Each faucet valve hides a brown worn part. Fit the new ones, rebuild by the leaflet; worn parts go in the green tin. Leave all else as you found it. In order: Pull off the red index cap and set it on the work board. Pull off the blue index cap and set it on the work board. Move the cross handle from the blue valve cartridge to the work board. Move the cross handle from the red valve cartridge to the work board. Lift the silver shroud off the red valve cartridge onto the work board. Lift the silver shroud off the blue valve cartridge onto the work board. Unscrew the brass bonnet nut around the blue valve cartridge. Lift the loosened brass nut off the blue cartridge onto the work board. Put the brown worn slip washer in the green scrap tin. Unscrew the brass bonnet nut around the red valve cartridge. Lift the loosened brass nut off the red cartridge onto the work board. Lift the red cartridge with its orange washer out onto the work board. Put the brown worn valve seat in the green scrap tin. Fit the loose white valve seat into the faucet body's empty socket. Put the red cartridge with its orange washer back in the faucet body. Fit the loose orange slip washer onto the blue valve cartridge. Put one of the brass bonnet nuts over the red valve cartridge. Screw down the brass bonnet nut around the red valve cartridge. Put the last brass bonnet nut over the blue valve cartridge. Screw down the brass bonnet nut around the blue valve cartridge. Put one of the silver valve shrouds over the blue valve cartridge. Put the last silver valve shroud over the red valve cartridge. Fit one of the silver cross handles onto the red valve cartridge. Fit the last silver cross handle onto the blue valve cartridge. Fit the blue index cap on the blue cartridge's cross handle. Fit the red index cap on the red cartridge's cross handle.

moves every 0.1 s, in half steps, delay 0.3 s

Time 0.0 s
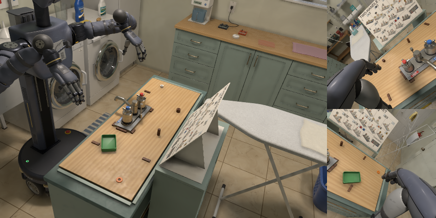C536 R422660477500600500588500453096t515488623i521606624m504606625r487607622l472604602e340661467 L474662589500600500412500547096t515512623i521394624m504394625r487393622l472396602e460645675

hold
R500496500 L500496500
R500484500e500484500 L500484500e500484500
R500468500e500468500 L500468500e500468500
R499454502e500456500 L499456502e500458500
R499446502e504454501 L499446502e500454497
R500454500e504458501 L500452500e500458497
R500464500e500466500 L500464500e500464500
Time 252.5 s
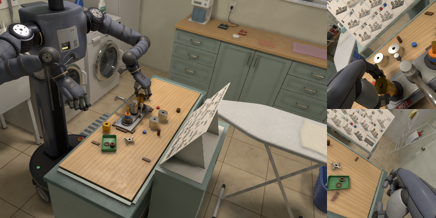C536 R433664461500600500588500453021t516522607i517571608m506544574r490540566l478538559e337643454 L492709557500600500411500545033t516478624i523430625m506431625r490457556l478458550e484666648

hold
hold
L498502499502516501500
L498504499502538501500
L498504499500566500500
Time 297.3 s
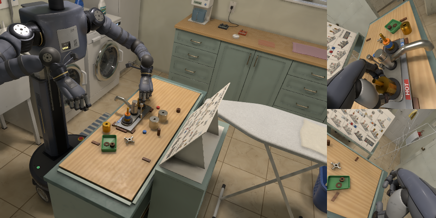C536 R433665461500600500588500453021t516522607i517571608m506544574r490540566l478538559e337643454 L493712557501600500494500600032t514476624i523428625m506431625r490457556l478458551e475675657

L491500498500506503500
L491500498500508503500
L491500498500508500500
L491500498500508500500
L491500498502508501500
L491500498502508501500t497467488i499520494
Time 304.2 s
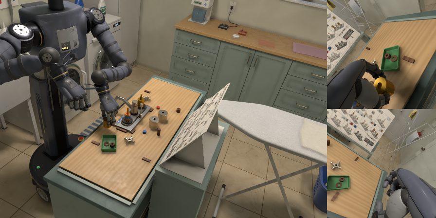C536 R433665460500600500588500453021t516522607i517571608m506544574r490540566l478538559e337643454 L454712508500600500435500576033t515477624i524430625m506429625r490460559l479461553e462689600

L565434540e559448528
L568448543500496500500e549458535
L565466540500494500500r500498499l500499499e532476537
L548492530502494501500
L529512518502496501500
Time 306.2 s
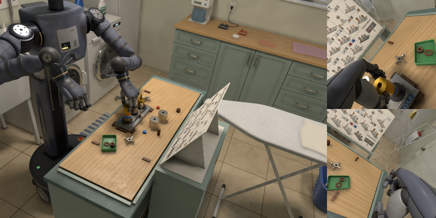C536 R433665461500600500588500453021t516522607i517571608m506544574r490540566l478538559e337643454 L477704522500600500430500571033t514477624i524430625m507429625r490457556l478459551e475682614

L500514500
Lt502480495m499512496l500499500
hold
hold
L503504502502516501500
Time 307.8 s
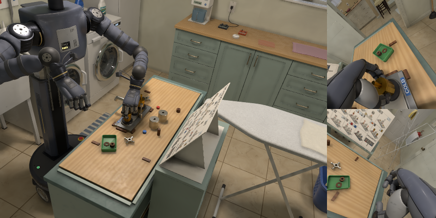C536 R433665461500600500588500453021t516522607i517571608m506544574r490540566l478538559e337643454 L477711522501600500540499592033t517477624i524430626m506429625r490457556l478458551e484670619

L501504498502562501500t500495499i500503499m500503499
L501504498502522501500t501501500i500499500m500499500
L503504500500464500500t500502500i500498500m500498500
L502504501500416500500t500503500i500497500m500496500
L500500503500394500500t500503500i500496500m500496500
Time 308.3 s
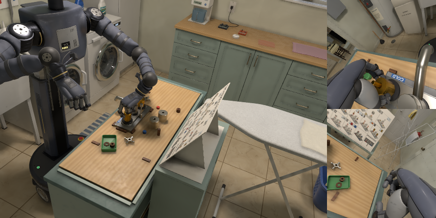C536 R433665461500600500588500453021t516522607i517571608m506544574r490540566l478538559e337643454 L477711522500600500589500545034t517479624i524430625m506429625r490457556l478458551e483666605

L498498503498392499500t499503500i499495500m500496500r500502504l501502503e482550569
L496498499498392499500i500497500r500501504l500501503e451582543
L498498499500390500500r500502507l501502506e443582519
L501498498500388500500l500501504
L501500498498386499500t499500500r500500504
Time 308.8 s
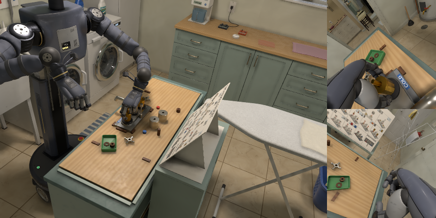C536 R433664461500600500588500453021t516522607i517571608m506544574r490540566l478538559e337643454 L477712522500600501531499595044t516483624i523423626m506424625r490458558l478459552e479678622

L500500500500386497500r500500502l500500502
L500498500501392498500t499497500i500504500m501503500r500500503l501501503
L498498499501422498500t500495500i500505500m501505500
L498500499501456498500t500495500i500505500m500505500
L499500502503482500500t500499500i500505500m500505500
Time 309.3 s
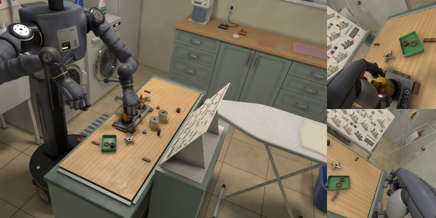C536 R433665461500600500588500453021t516522607i517571608m506544574r490540566l478538559e337643454 L477712522499600499435500576045t515483624i524423625m506423625r490459564l478460558e466691615

Lt500501500i500505500m500505500
Lt500496499i499502499m500502499r500500499
Lt501487498i499505499m500505498r500500497l500499498
L499500502500504500500t502479495i499508498m499508497l501500497
L500500500500536500500t502478495i499510498m499509497r500500497l501500497
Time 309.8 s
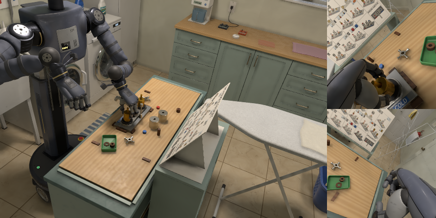C536 R433665461500600500588500453021t516522607i517571608m506544574r490540566l478538559e337643454 L477712522500600500416500554037t515481624i524429626m507429626r490460566l479461560e463693611

L502500501500572500500t502478495i499512498m499511497r500500497l501500497
L502500501500590500500i499512497r500500497
L502500501500596500500t501479495m500510497r500500497l500500498
L500500500499596502500i498512497r500500497l500500498
L500500500499596502500
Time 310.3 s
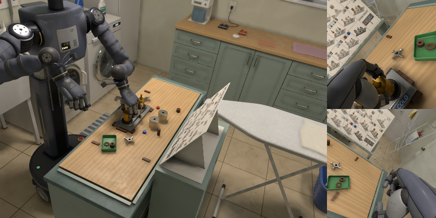C536 R433665461500600500588500453021t516522607i517571608m506544574r490540566l478538559e337643454 L477712522500600500432500574034t516478624i524429626m506429625r490460562l479461556e466691616

L500500500499596502500t500479494r500499497l500499498
L500500500499596502500
L500500500499596502500
L500500500499596502500r499499499l500499499
L500500500499596502500
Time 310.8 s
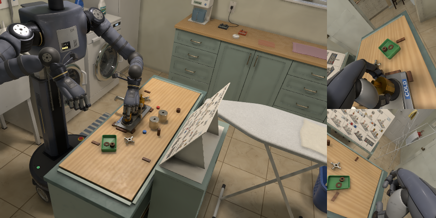C536 R433665461500600500588500453021t516522607i517571608m506544574r490540566l478538559e337643454 L477712522500600501521499598033t516478624i524429625m506430625r490459558l479460553e478679620

L500498500500592500500t500483496i499509498m500508497
L500498500500564500500t500493499i500504499m500503499r501500500
Lt500501500i500499500m500499500l500501501
L499498502500468500500t500502500i500498500m500498500
L499500502500418500500t499503500i500497500m500497500
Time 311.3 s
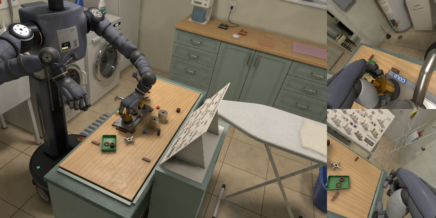C536 R433665460500600500588500453021t516522607i517571608m506544574r490540566l478538559e337643454 L477712522500600500587500549034t516478624i524429625m506430625r490458557l478459551e480671605

L500500503500394500500t500503500i500496500m500496500
L500500503500392500500i500496500m500496500r499501504l501500502
L499500502500392500500t500502500
L498500499500394500500l501501505
L497500498500392500500m501499500r500501505
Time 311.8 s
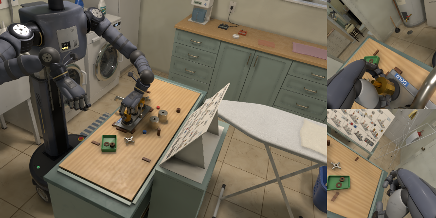C536 R433665461500600500588500453021t516522607i517571608m506544574r490540566l478538559e337643454 L477712522500600501559499581041t516482624i524426626m506426625r491458557l478460552e480676615

L498500499498390499500l500501504
L500500500498388499500r500500504l500500502
L500500500501388498500t499498500i500502500m500502500l500500502
L498500499501414498500t499495500i500505500m500505500
L498500499501450498500i500506500
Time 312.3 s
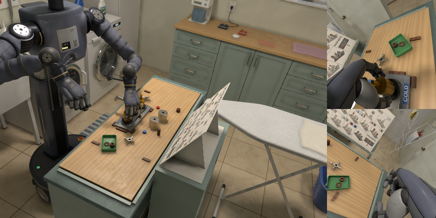C536 R433665461500600500588500453021t516522607i517571608m506544574r490540566l478538559e337643454 L477712522499600500465499594045t516483624i524423626m506423625r490460564l479461558e474685622

L502500501503478500500t500495500i500506500m500505500
L502500501t500501500i500505500m500505500
Lt501499500i500502500m500501500
Lt501490498i499505499m500503499r500500499l500499499
L499500502500502500500t502480496i498508498m499506498r500500497l501500497
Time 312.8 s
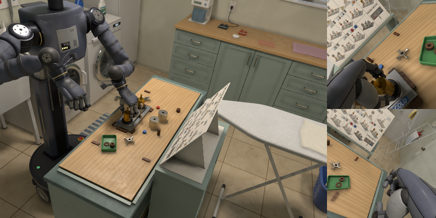C536 R433665460500600500588500453021t516522607i517571608m506544574r490540566l478538559e337643454 L477712522499600500416500554037t515480625i524429626m507428625r490460566l479461560e465691611

L499500502500528500500t502477494i498511497m499509497
L500500500500566500500r500500497l501500497
L502500501500588500500t502478495i499513497m500510497r500500497l501500497
L502500501500594500500
L500500500499596502500t501479495r500500497l500500498
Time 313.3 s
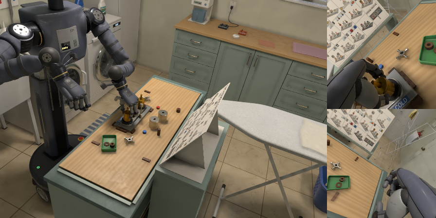C536 R433665460500600500588500453021t516522607i517571608m506544574r490540566l478538559e337643454 L477712522500600500424500566033t515478624i523429626m506429625r490460563l479461557e468690616

L500500500499596502500
L500500500499596502500r500499497l500499498
L500500500499596502500
L499500502499594502500
L499500502499594502500t500478494r500499498l500499499
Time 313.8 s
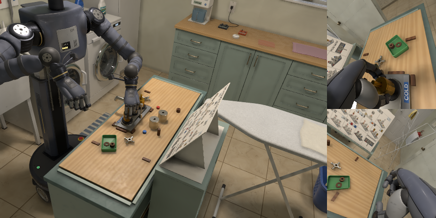C536 R433665461500600500588500453021t516522607i517571608m506544574r490540566l478538559e337643454 L477712522500600501501499600033t515478624i524429626m506430625r490460559l479461554e478680623

L500500500500596500500
L500500500500596500500t500481495i499512497m500509497
L500498500500570500500t500491498i499505499m500504499r500500501
L500498500500534500500t501500500i500499500m500499500l500501501
L499500502500480500500t500502500i500498500m500498500
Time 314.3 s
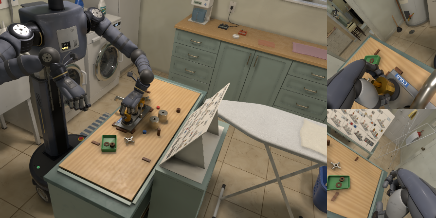C536 R433665460500600500588500453021t516522607i517571608m506544574r490540566l478538559e337643454 L477712522500600500571500570033t514478624i524429626m506430625r490459557l479459552e481673612

L500500503500426500500t500503500i500497500m500497500
L500500503500398500500t500503500i500496500m500496500
L500498503498392499500t501503500i500495500m500495500r500500502l501500502
L497500500498392499500i500497500m500497500r500501504l501502503e479544557
L498500499500392500500l500501505e464554533
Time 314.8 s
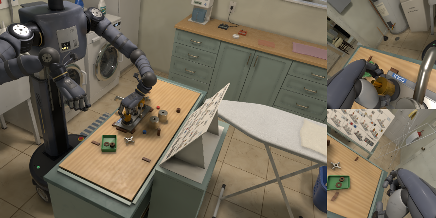C536 R433665460500600500588500453021t516522607i517571608m506544574r490540566l478538559e337643454 L477712522500600501570500572039t514481624i524427626m506427625r491459558l478460553e481674615

L500500497500392500500
L501498498498390499500r499500502l500500503
L500498500500388497500
L500498500501388498500r500500502l501500502
L498500499501408498500t500495500i500506500m500505500r500500503
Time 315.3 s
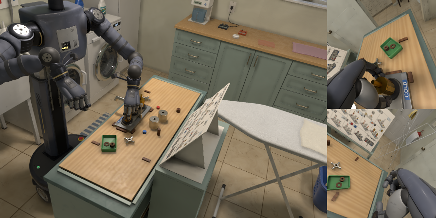C536 R433665460500600500588500453021t516522607i517571608m506544574r490540566l478538559e337643454 L477712522499600501488499599045t515483624i524423626m506423625r491460562l478461557e475683623

L498500499501442498500r500500503
L500500500501474498500t500495500i500506500m500505500
L502500501501492498500t500496500i500506500m500505500
Lt500496499i499503499m500502499
Lt501488497i499507498m500505498r500500498l500499498
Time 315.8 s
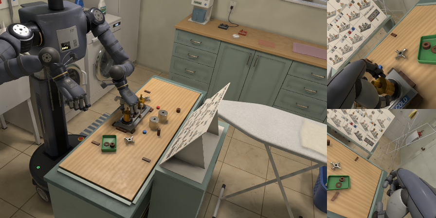C536 R433665460500600500588500453021t516522607i517571608m506544574r490540566l478538559e337643454 L477712521499600499417500556038t515480625i524428626m506427626r490460566l479461560e464692611

Lt501480495i498510497m500508497r500500497l500500497
L499500502500520500500t502478495i499511497m500509497l501500497
L500500500500558500500t502478495i498512497m500509497r500500497l501500497
L500500500500586500500r500500497
L500500500500594500500m500509497l500500498
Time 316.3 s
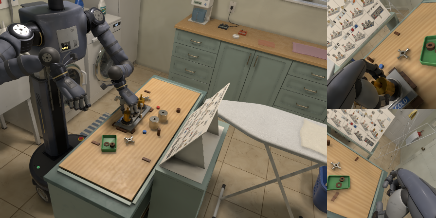C536 R433665460500600500588500453021t516522607i517571608m506544574r490540566l478538559e337643454 L477712522500600500416500554034t515479624i524430625m506430625r490460564l479461558e464692611

L500500500499596502500r500500497l500500498
L500500500499596502500
L499500502499596502500r500499497l500499498
L499500502499596502500
L500500500499596502500
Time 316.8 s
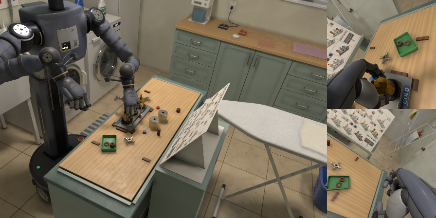C536 R433665461500600500588500453021t516522607i517571608m506544574r490540566l478538559e337643454 L477712522500600501480499598033t515478624i523429625m506430625r490460560l479461554e475683623

L500500500499596502500r500499499l500499499
L500500500499596502500
L500500500500594500500
L500498500500576500500t500489498i500506499m500505499
L499498502500542500500t499500500i500501500m500501500
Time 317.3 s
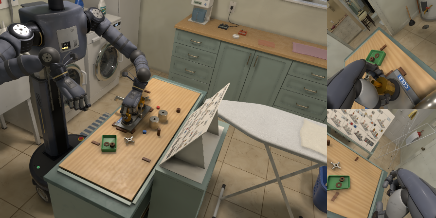C536 R433665461500600500588500453021t516522607i517571608m506544574r490540566l478538559e337643454 L477712522500600500555500583033t516478624i523429625m506430625r490459557l478460552e480676616

L499498502500490500500t500501500i500499500m500498500
L500500503500436500500t500502500i499497500m500497500
L500500503500402500500t500503500i500496500m500496500
L500500503500392500500i500496500m500496500
L500498500498392499500
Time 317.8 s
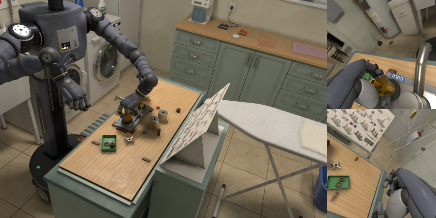C536 R433665460500600500588500453021t516522607i517571608m506544574r490540566l478538559e337643454 L477712521500600500587500549036t515480625i524429626m506429625r490458557l478459552e480671606

L498500499498394499500r500501504l500501503e475542542
L497500498500392500500
L498500499500390500500
L501498498498388499500r500500505l501502503
L500500500500388497500l501502503
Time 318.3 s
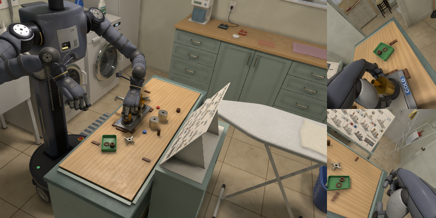C536 R433665461500600500588500453021t516522607i517571608m506544574r490540566l478538559e337643454 L477712522500600501502499600044t515483625i524424626m506424625r490459559l478460553e476683623

L498498499501402498500t500494500i500505500m501505500r500500504l501500504
L498498499501436498500
L500500500501468498500i500505500m500505500
Lt500500499i500506500m500505500l500500501
Lt501494499i500503499m500502499
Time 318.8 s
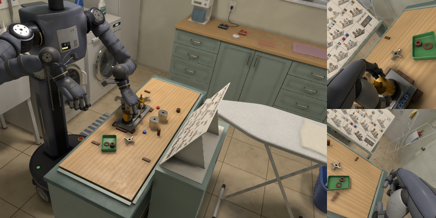C536 R433665461500600500588500453021t516522607i517571608m506544574r490540566l478538559e337643454 L477712522499600499425500566042t515482625i524425626m506425625r490460565l479462558e467691614

Lt501485497i499506498m500505498r500500498l500500498
Lt502477495i499509498m499508497r500500497
L500500500500514500500i499510497l501500497
L500500500500550500500t502478494i499511497m500510497r500500497l501500497
L500500500500580500500i498512497r499500497
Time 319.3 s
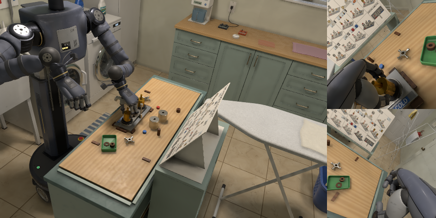C536 R433665461500600500588500453021t516522607i517571608m506544574r490540566l478538559e337643454 L477712522500600500416500554034t515478624i524429625m506429625r490460565l479461558e465692611

L500500500500594500500l500500498
L500500500499596502500r500500497l500500498
L500500500499596502500
L500500500499596502500r500499497l500499498
L500500500499596502500
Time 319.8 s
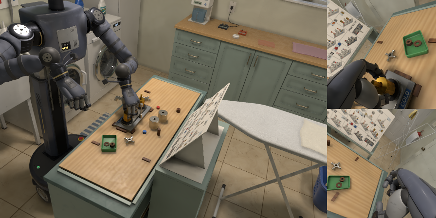C536 R433665461500600500588500453021t516522607i517571608m506544574r490540566l478538559e337643454 L477712522500600501452500588033t515477624i524429625m506430625r490460561l479461555e471688620

L500500500499594502500
L500500500500594500500r500499499l500499499
L499500502500596500500
L499500502499596502500
L499498502499582502500t501487498i499507499m500506499
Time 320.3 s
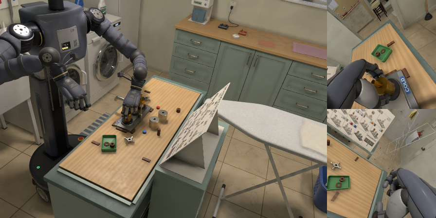C536 R433665461500600500588500453021t516522607i517571608m506544574r490540566l478538559e337643454 L477712522500600500544500590033t515477624i523428625m506429625r490459557l479460552e480676617

L499498502500550500500t500498500i500501500m500501500
L499500502500504500500t500501500i500499500m500499500
L499500502501446498500t500502500i500497500m500497500
L500500503501406498500t500503500i500496500m500496500
L500500503500392500500t501503500i500496500m500496500
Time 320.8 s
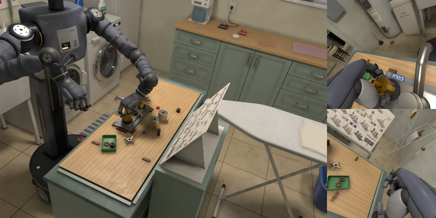C536 R433665460500600500588500453021t516522607i517571608m506544574r490540566l478538559e337643454 L477712521500600500589500545035t515478625i523428625m506429625r490458557l478459552e481670605

L500500500497392500500i500499500
L497498498498392499500r500501501l500501501e469550544
L497498498498392499500i501500500r500502503l500500503
L498498499498390499500i500499500r500501506l500501504e455554496
L501498498498390499500i500499500r500500504l500501502
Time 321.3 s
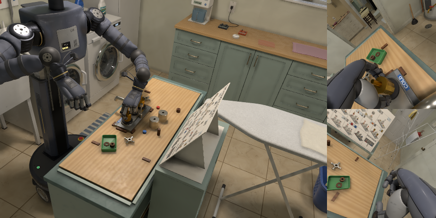C536 R433665461500600500588500453021t516522607i517571608m506544574r490540566l478538559e337643454 L477712522500600501526499597044t515482624i523424625m506424625r490458557l478459552e478680622

L501500498501388498500r500501503l501502503
L501498498501396498500t500495500i500505500m500505500r500500504l501501504
L498498499501428498500
L499500502501462498500t500495500i500505500m500505500
L500500503501486498500t500501500i500505500m500505500l500500501
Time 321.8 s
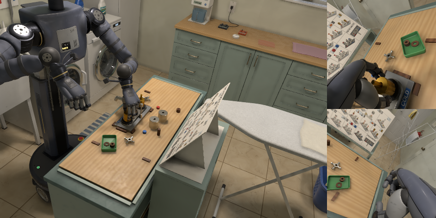C536 R433665461500600500588500453021t516522607i517571608m506544574r490540566l478538559e337643454 L477712522499600500433499574044t515483624i524423625m506424625r490460563l479461556e466692614

L502500501t500499500i500501500m500501500
Lt501490498i499505499m500504498r500500499l500500499
Lt502480496i499508498m500507497r500500497l501500497
L497500500500508500500t502477494i499510498m500509497
L500500500500542500500r500500497l501499497
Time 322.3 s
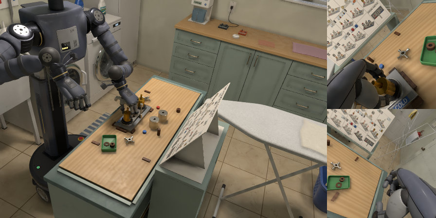C536 R433665461500600500588500453021t516522607i517571608m506544574r490540566l478538559e337643454 L477712522500600500416500554037t515480625i524429626m506429626r490460566l479461559e463693611

L500500500500576500500t502478494i499512497m499511497r500500497
L500500500500592500500l500500498
L500500500499596502500r500500497l500500498
L500500500499596502500
L500500500499596502500m500510497r500499497l500499498
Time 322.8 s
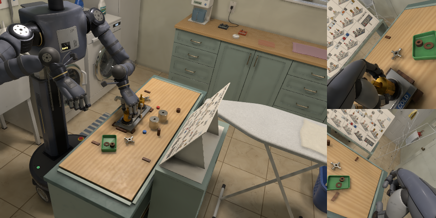C536 R433665461500600500588500453021t516522607i517571608m506544574r490540566l478538559e337643454 L477712522500600501442500581033t515477624i524429625m506430625r491460561l479460555e469690619

L499500502499596502500
L499500502499594502500
L499500502500594500500r499499498l500499499
L499498502500596500500
L499498502500596500500
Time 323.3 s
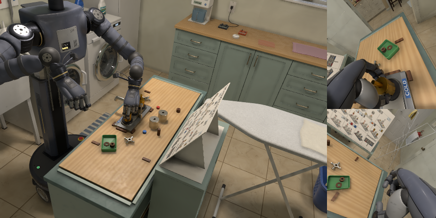C536 R433665461500600500588500453021t516522607i517571608m506544574r490540566l478538559e337643454 L477712522500600500517500599033t515477624i524429625m506430625r491459558l479460553e477681622

L499498502499588502500t501485497i499508499m500507498r500499500
L499498502499556502500t500495499i500502499m500502499r500500501
L499498502500514500500t500501500i500499500m500499500
L499500502501458498500t500502500i500498500m500498500
L499500502501412498500t500503500i500497500m500497500
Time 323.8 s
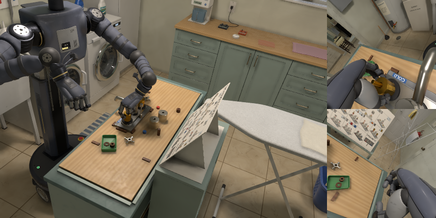C536 R433665460500600500588500453021t516522607i517571608m506544574r490540566l478538559e337643454 L477712522500600500585500553033t515477624i524429625m506430625r490458556l478459551e480672607

L500500503500392500500t501503500i500495500m500495500l500501501
L502498501500392500500t501503500i500497500m500495500r500501504l500500503
L500498500498392499500t500502500m500497500l500501503
L498500499498392499500
L498500499498392499500m501500500r500500502l501502504
